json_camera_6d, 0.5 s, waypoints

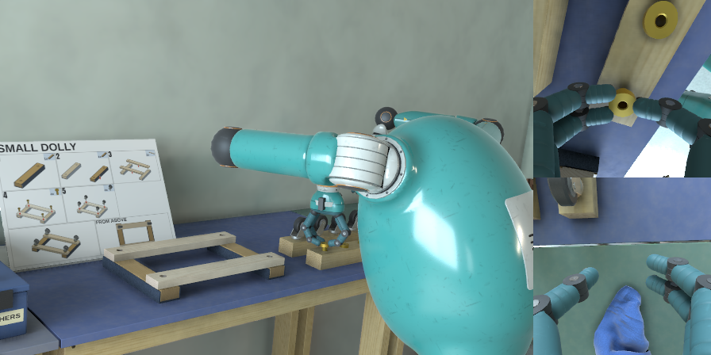R 303 41 2006, -29 96 2, -65 -21 73, 47, tips 0 -32 146, 12 32 147, -12 32 146. L 150 177 1675, -5 98 17, 86 12 -49, 15, tips 0 18 129, 12 -14 131, -12 -15 131. Base. Camera 535, 9 -98 -19
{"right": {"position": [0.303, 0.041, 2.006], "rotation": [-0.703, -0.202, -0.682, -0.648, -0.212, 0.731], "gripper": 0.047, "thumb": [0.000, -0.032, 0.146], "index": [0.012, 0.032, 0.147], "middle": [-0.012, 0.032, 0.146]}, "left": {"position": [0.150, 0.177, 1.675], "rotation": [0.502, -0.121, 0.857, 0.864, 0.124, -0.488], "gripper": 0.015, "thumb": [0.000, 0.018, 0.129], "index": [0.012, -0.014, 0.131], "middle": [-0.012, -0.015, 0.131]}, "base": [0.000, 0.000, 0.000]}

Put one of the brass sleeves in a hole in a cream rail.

{"right": {"position": [0.303, 0.041, 2.006], "rotation": [-0.703, -0.202, -0.682, -0.648, -0.212, 0.731], "gripper": 0.047, "thumb": [0.000, -0.032, 0.146], "index": [0.012, 0.032, 0.147], "middle": [-0.012, 0.031, 0.146]}, "left": {"position": [0.104, 0.127, 1.649], "rotation": [0.356, -0.150, 0.922, 0.933, 0.104, -0.343], "gripper": 0.001, "thumb": [0.000, -0.001, 0.118], "index": [0.012, 0.004, 0.120], "middle": [-0.012, 0.003, 0.120]}, "base": [0.000, 0.000, 0.000]}
